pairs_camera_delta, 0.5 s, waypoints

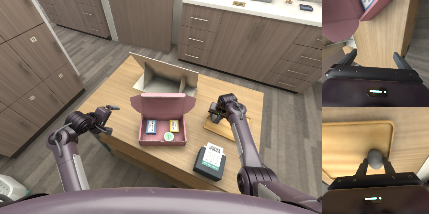R 328 59 860, 9 41 91, -90 -35 25, 44. L -246 57 714, 22 1 98, -50 86 11, 110. Base. Camera 1562, 0 -58 -82

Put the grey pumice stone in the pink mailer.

R: position x=+0 y=-26 z=-37 grip=-10 | L: position x=+0 y=+0 z=+0
